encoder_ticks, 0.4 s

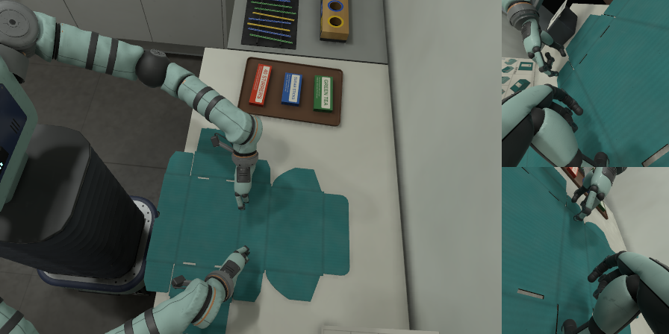R joints 53 43 -40 79 93 -61 -18, 603 -158 38, 14 5 -99, 49 87 11, 37, tips 13 5 95, 12 74 96, 5 37 62. L joints 65 24 -42 59 101 -77 -35, 598 38 33, 10 0 -100, -8 100 -1, 37, tips 13 -5 95, 13 -73 96, 5 -36 62. Torso joints 230. Base. Camera 623 -301 941, -1 42 -91, 99 10 3
2645,2539,1596,2944,3109,1351,1846,37,13,5,95,12,74,96,5,37,62,2784,2322,1570,2723,3202,1167,1651,37,13,-5,95,13,-73,96,5,-36,62,230,0,0,2048

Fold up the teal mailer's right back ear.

2627,2554,1633,2885,3066,1425,1836,37,13,5,95,12,74,96,5,37,62,2780,2321,1570,2724,3197,1172,1647,37,12,-5,95,13,-74,96,5,-36,62,230,0,0,2048
